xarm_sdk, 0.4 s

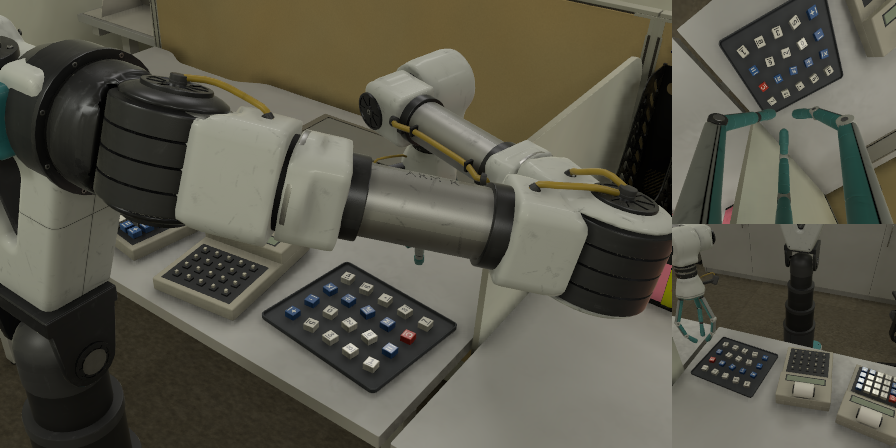R 495 -201 158, 16 10 -98, 88 44 19, 29, tips 0 -21 199, 18 11 200, -18 10 199. Camera -344 -670 821, 67 50 -55, 61 -79 1
arm.set_servo_cartesian([494.9, -201.3, 158.1, 169.3, -0.7, 116.8])
arm.set_gripper_position(141)
arm.move_thumb(0.0, -21.0, 199.4)
arm.move_index(17.7, 10.6, 199.5)
arm.move_middle(-18.1, 10.3, 199.2)

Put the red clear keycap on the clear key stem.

arm.set_servo_cartesian([465.6, -211.7, 79.1, 178.4, 0.4, 121.0])
arm.set_gripper_position(140)
arm.move_thumb(0.0, -21.4, 199.7)
arm.move_index(17.9, 10.2, 199.6)
arm.move_middle(-17.6, 10.0, 199.6)
